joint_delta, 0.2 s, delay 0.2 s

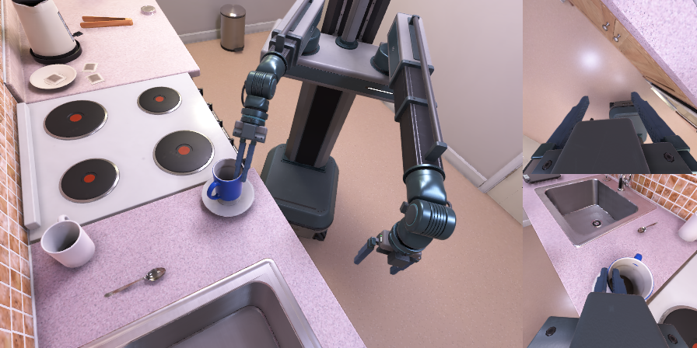R joints 6 20 33 8 -43 -10, 678 -210 1031, 74 2 -67, 2 -100 -1, 9. L joints 1 136 188 0 -90 -1, 775 179 953, 0 0 -100, 0 -100 0, 80. Torso joints 703. Camera 1114 -101 1634, -61 -8 -79, -25 96 10

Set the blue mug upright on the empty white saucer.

R499500500499501501491 T484
